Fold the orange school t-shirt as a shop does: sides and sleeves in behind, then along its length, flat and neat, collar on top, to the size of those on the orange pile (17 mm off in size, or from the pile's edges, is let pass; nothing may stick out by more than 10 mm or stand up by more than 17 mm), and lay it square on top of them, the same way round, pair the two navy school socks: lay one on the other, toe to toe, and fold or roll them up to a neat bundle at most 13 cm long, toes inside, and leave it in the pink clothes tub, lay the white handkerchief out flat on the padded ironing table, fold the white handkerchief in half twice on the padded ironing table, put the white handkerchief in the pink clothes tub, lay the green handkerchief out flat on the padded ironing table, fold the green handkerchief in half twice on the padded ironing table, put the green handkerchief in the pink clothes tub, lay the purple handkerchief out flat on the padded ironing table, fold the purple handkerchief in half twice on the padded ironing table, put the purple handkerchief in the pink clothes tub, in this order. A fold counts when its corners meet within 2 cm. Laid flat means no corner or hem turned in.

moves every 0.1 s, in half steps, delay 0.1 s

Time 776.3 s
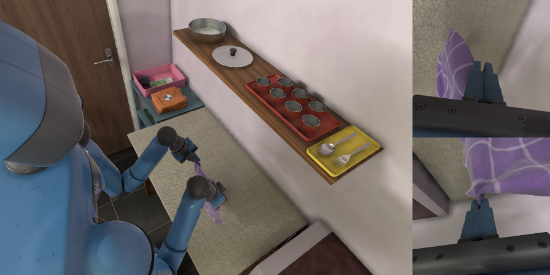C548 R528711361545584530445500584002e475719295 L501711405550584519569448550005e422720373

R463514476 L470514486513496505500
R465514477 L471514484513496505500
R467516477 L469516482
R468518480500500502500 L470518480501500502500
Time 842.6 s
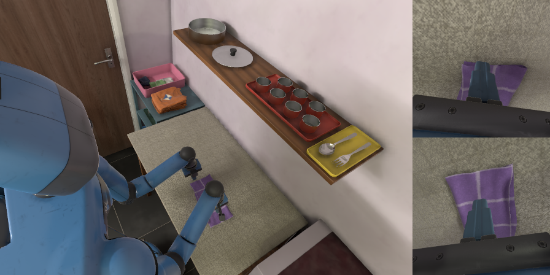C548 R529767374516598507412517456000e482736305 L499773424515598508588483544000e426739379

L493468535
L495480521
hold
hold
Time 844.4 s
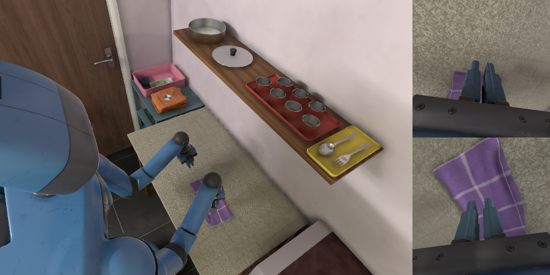C548 R526767384513599506402514485018e483733311 L493764437521598506579479558005e426738384

R486498531503530505504 L487490519496484493507
R486500531503530505500 L485490519496484493500
R486500531503530505504 L485490519495486495500
R486500530503530505500 L485490519495486495500
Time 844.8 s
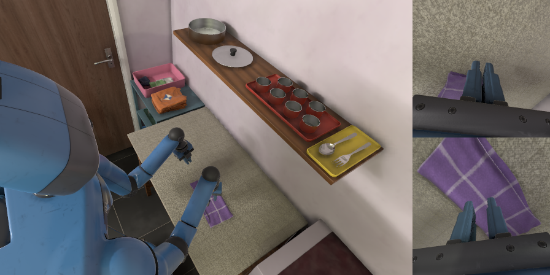C548 R523768391510599505401510509026e484730317 L490762441525597505570478568008e425738385

R488498532503530505505 L485490519496484493500
R488500532503530505500 L485490519496484493500
R486500531503530505503 L487488519495486495504
R484502531501530504500 L488488515493488494500
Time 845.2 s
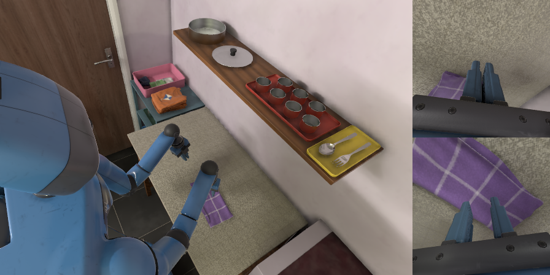C548 R520768398508600504406506532034e485727323 L487760445530595505561477576008e423738387

R486504531499532504504 L491490512494488492506
R486506531499532504500 L491490510494488492500
R484506531499530504504 L492490508492488492500
R483506533500530502500 L492490508492488492500
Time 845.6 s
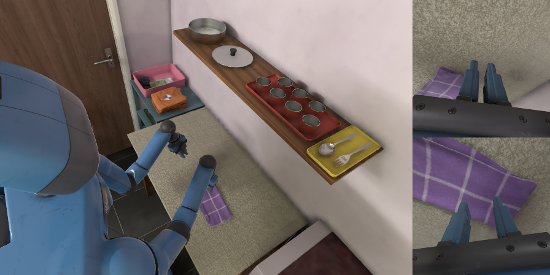C548 R516769405506600502416504554042e485723329 L485758448535594503552478583014e422738388

R485506533501532502503 L492492508494490492503
R486506531499532504500 L489492510494490492500
R483506533499530504504 L489490510492490492500
R483504533500530502500 L491490510492488492500
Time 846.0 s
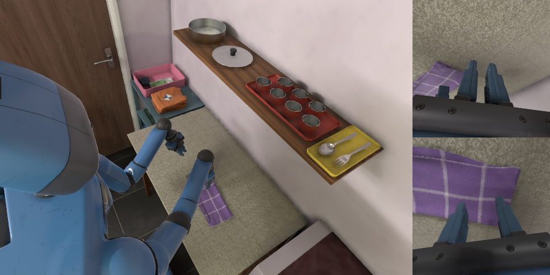C548 R513770412503600500432502573049e485717336 L483756450540592501543480588017e421738389

R483506533500530502504 L491490510493488494503
R483506533501530504500 L491490510493490494500
R484506529501530504500 L492490508494490492500
R491516518500518502500 L495494505495494495500
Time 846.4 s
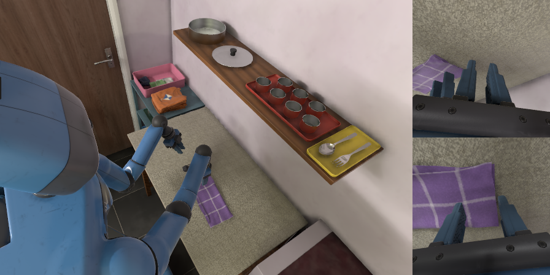C548 R509772420501600499451501587052e485710343 L481754452545589499535483592020e420738391

R499526506
R502530500
R502528499
R500516500
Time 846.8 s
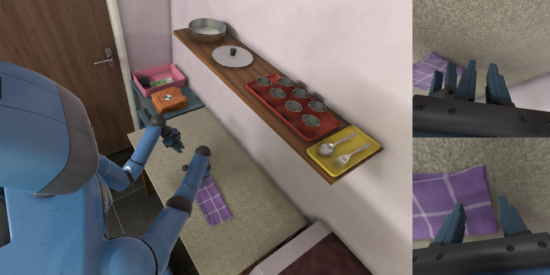C548 R509778421500600498455502589052e486705347 L480753453547588499533484593020e419738391

hold
hold
hold
R500506498
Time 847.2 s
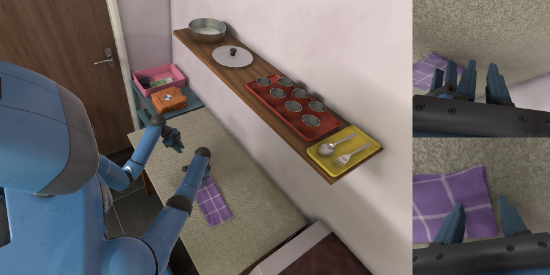C548 R508779421500600499455501589052e486705347 L480753453547588499533484593020e419738391

R500512498
R500514500
R500514500500500500495
R500508498
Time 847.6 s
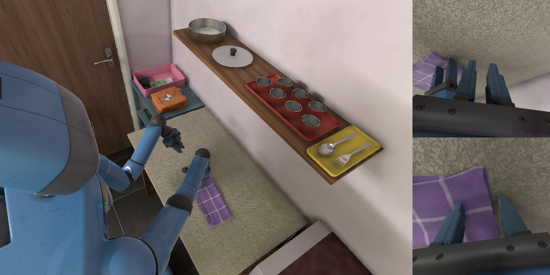C548 R509782421500600499455501589052e486704347 L480753453547588499533484593020e419738391

R503502497500500500490
R501500494
R501498494502500500495
R501500494
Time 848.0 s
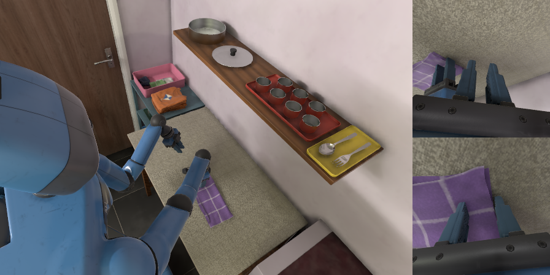C548 R509783420500600499455501589038e486704347 L480753453547588499533484593020e419738391

R501500496500500500496
R501500496
R501500494500500500495
R503500495
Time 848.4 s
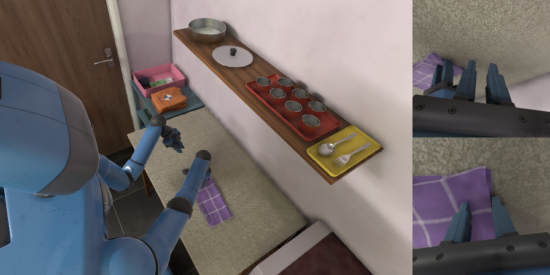C548 R509783419500600499455501589029e486706345 L480753453547588499533484593020e419738391

R503500495500500500495
R501500494
R501500494500500500495
hold
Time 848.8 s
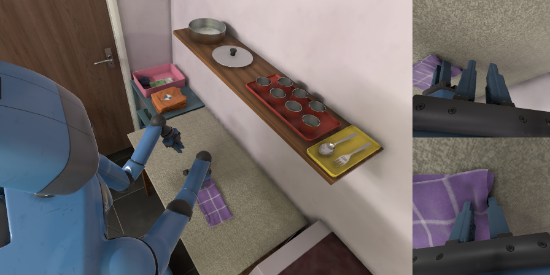C548 R510783418500600499455501589019e486708344 L480753453547588499533484593020e419738391

R501500496498500500495
R501500494
R501500494500500500496
R503500495
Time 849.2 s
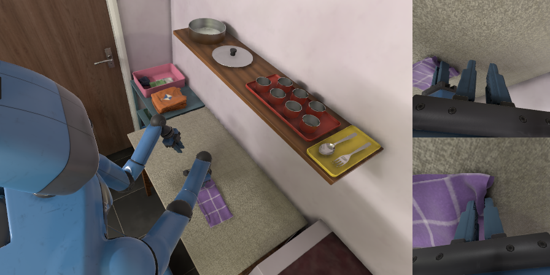C548 R510783417500600498455501589012e486709344 L480753453547588499533484593020e419738391

R503500495500500500496
R503500495
R501500494500500500495
R501500494500500500495
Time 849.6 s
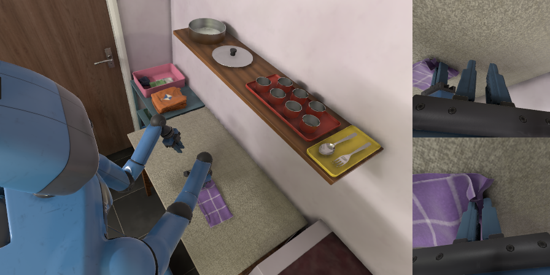C548 R511783416500600499455501589010e486710342 L480753453547588499533484593020e419738391

R503500495500500500495
hold
R500498498
R501488496504500501500
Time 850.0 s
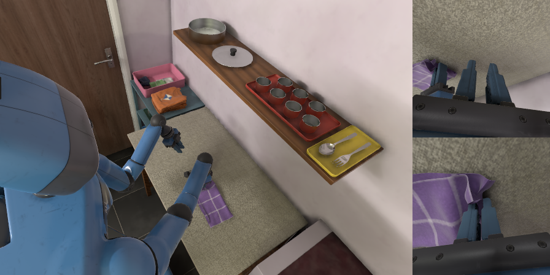C548 R511782416500600499455501589009e486711341 L480753453547588499533484593020e419738391

R501476494509500504500
R502470492511500505500
R504472493509500504500
R501484496
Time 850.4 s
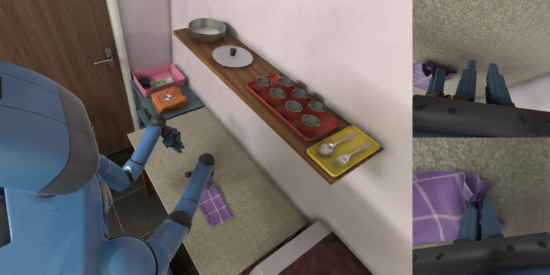C548 R512778414498600505455494589009e486716336 L480753453547588499533484593020e419738391

R500496498
hold
hold
hold
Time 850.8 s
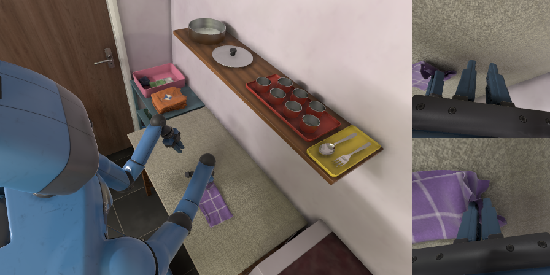C548 R512776414497600506455493589009e487717335 L480753453547588499533484593020e419738391

R499506504498500500500
R498514508495500497500
R496518507495500497500
R496518507495500497500
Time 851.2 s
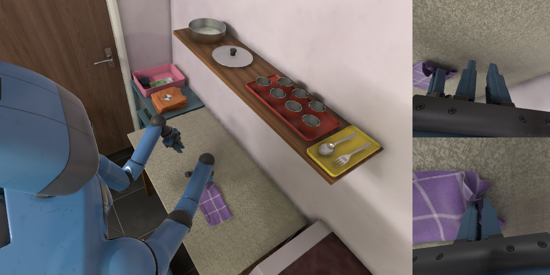C548 R512779415498600503455496589009e487715337 L480753453547588499533484593020e419738391

R496518507495500497500
R496514507495500497509
R497510505
R497502505500500500510
